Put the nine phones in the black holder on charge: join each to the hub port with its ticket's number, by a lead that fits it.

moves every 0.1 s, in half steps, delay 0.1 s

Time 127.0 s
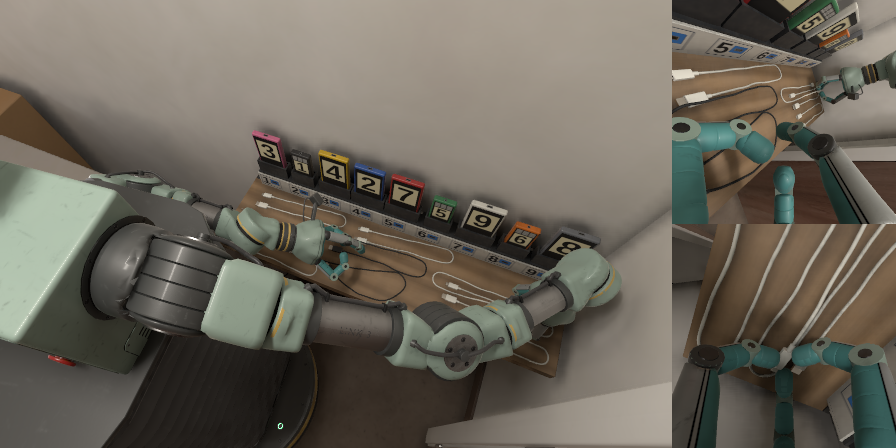C561 R596718313500600500539500592015t500487632i515508632m486508633e531649285 L503699345591541500541409502010t500499647i516491609m483490608e382677369

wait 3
R495496498
R491494500
R488494499
hold
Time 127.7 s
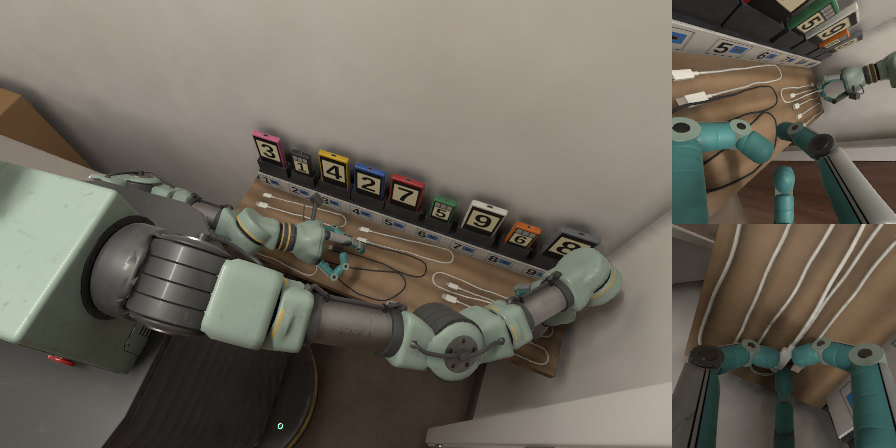C561 R595718313500600500539500592015t500487632i515508632m486508633e531649284 L503699345591541500541409502010t500499647i516491609m483490608e382677369

hold
hold
hold
R494488501498496496500
R488478503496492491500
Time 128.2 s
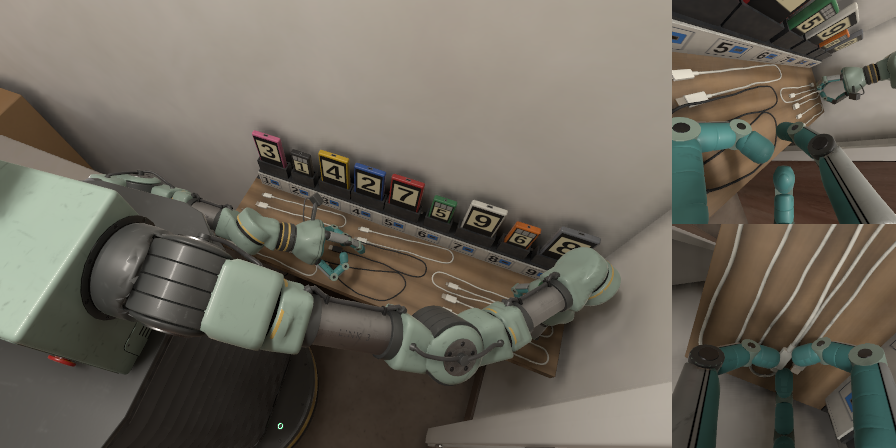C561 R595717313500600500539500592015t500487632i515508632m486508633e530649284 L503699345591541500541409502010t500499647i516491609m483490608e382677369

R484460508494486483500
R477446513492482475500
R470434517489478468500
R465428519487474464500
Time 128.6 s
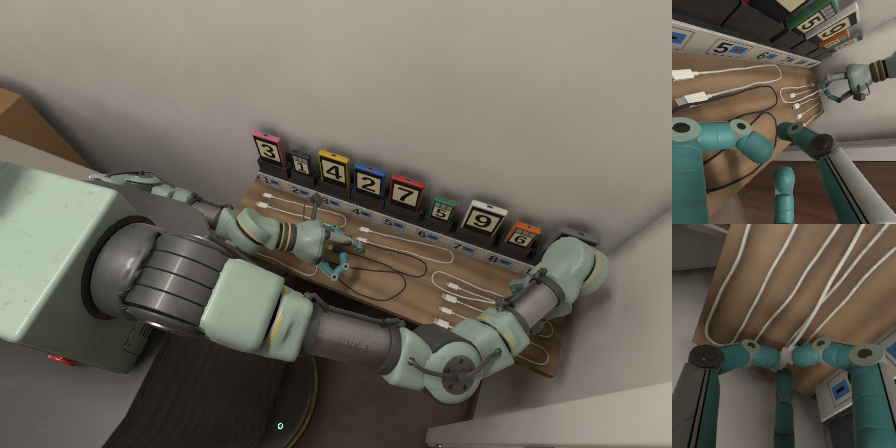C561 R593710315513599496531500595015t500487632i515508632m486508633e529650274 L503699345591541500541409502010t500499647i516491609m483490608e382677369

R463424520486472462500
R464422522488472461500
R466422521486472462500e493490463
R466422521489472463500
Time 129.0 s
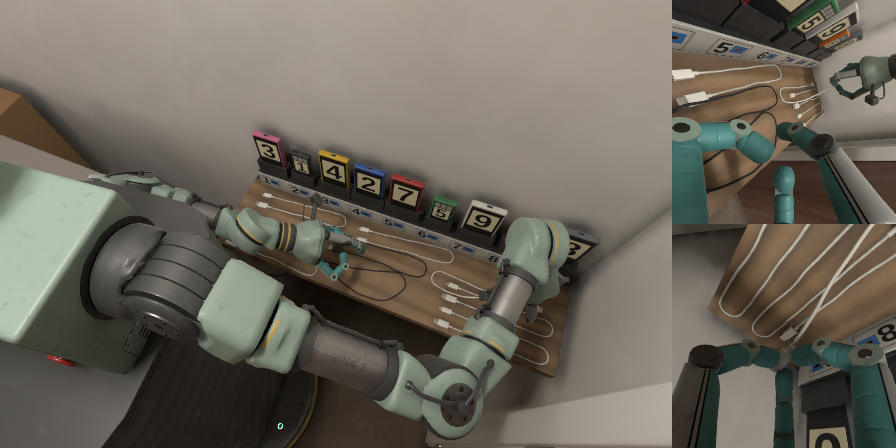C561 R588698319535594492516502599015t500487632i515508632m486508633e527648265 L502699345591541500541409502010t500499647i516491609m483490608e382677369

R468424520489472463500
R468426517494470465500
R471430514500466469500
R472434511508464470500
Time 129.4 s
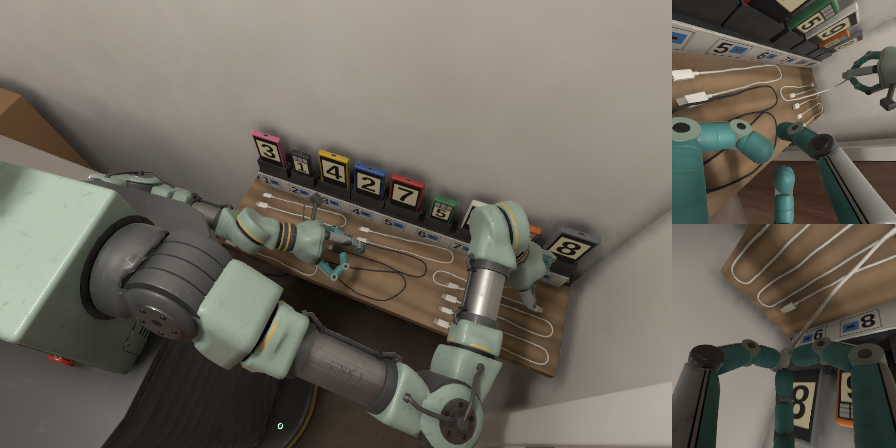C561 R584687322553585496499505600015t500487632i515508632m486508633e526647260 L503699345591541500541409502010t500499647i516491609m483490608e382677369

R476436509511462472500
R478436509514462473500
R477434507516460474500
R477436507516460474500
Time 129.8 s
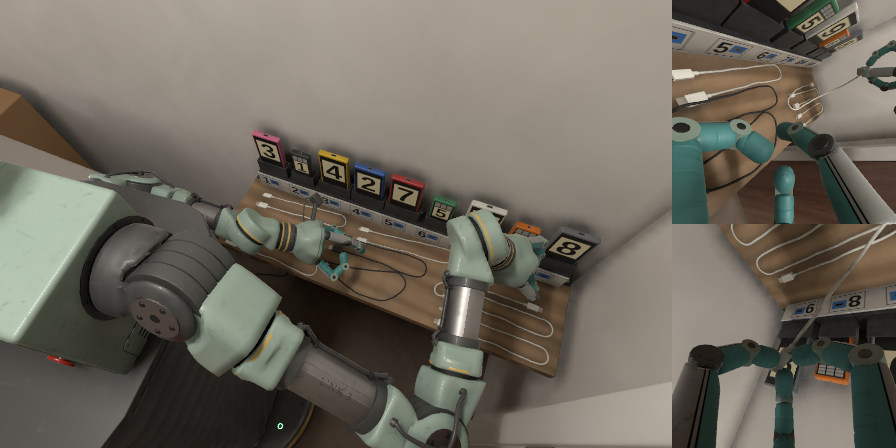C561 R581677324564575515478499598015t500487632i515508632m486508633e520651252 L503699345591541500541409502010t500499647i516491609m483490608e382677369

R477436507516460474500
R478436506516460474500
R479436508516460474500
R479436508516460474500e457522465
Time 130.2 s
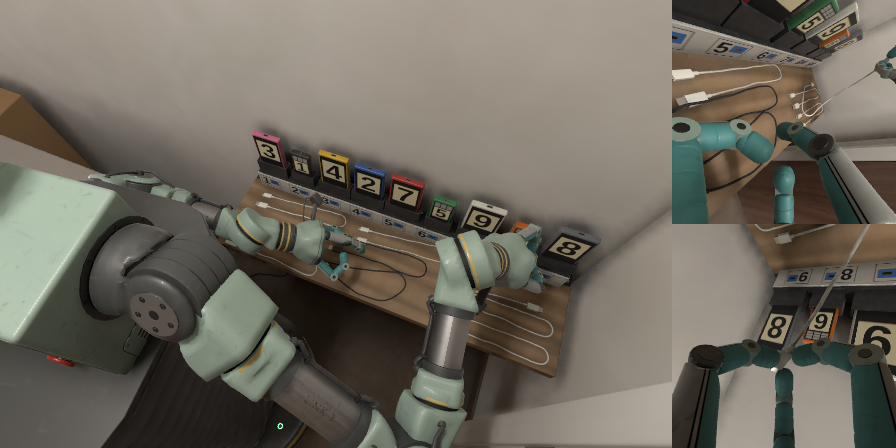C561 R578667326568564536457495590015t500487632i515508632m486508633e512654244 L502699345591541500541409502010t500499647i516491609m483490608e382677369

R479436508516460474500e458518469
R479436508516460474500e461514470
R479436508516458474500e467506469
R478434509516458477500
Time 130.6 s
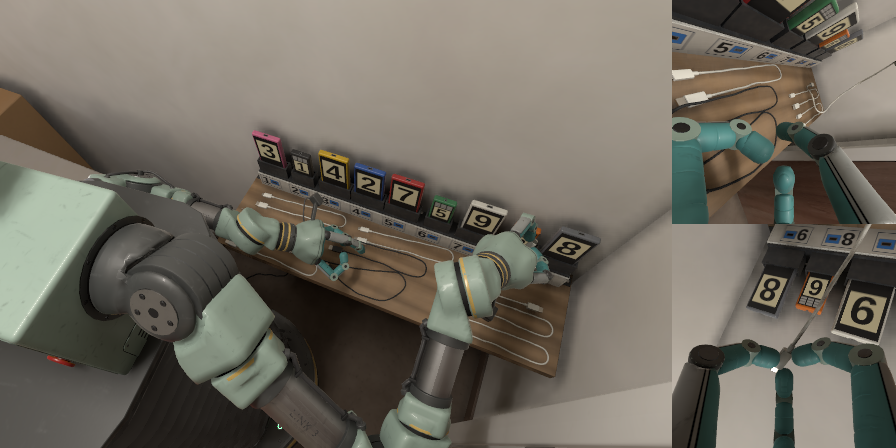C561 R574656328565550557437495577015t500487632i515508632m486508633e506657239 L503699345591541500541409502010t500499647i516491609m483490608e382677369

R476430509516460479500
R473422513515460481500
R470414517513460485500
R466408521512458488500
